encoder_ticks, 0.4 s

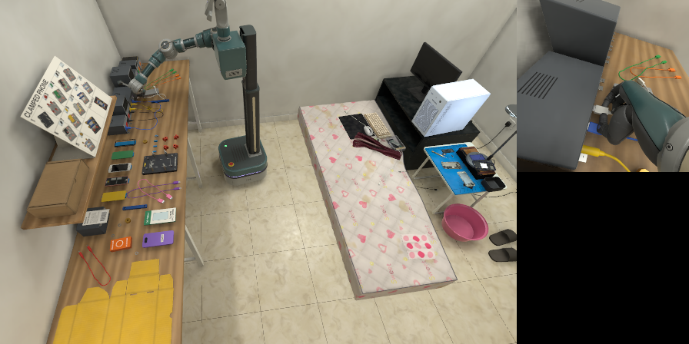R joints 81 13 -115 47 -115 83 -22, 704 -201 25, 38 -7 -92, -27 -96 -4, 2, tips 15 35 105, 18 60 110, 7 45 63, -11 43 55, -22 42 51. Torso joints 700. Base. Camera 293 1606 1305, -16 -58 -80, -96 27 -1
2970,2195,739,2579,740,2991,1794,2,15,35,105,18,60,110,7,45,63,-11,43,55,-22,42,51,700,0,0,2048

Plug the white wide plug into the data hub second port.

2968,2190,740,2561,740,2988,1786,0,23,61,88,25,31,86,7,45,63,-11,44,55,-21,42,51,700,0,0,2048
